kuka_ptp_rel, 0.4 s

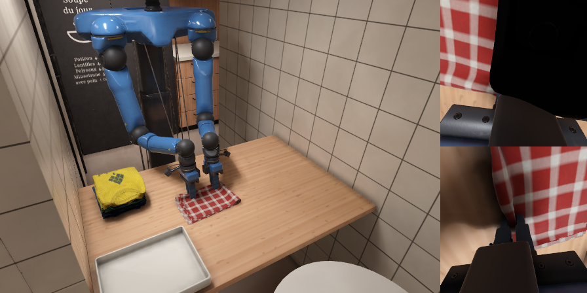R joints -23 11 95 -4 -97 -70, 504 -52 15, 18 0 -98, 98 3 18, 12. L joints -22 9 98 -4 -97 -67, 500 66 17, 19 0 -98, -98 -3 -19, 8. Torso joints 667. Base. Camera 1379 -391 829, -75 41 -52, 47 88 1

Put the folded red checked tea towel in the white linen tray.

R: PTP_REL {A1 -0.52, A2 -0.30, A3 2.21, A4 -1.22, A5 -0.62, A6 0.13}
R: GRIP(0.0)
L: PTP_REL {A1 0.05, A2 -0.46, A3 2.47, A4 -0.13, A5 -0.29, A6 -0.13}
L: GRIP(4.8)
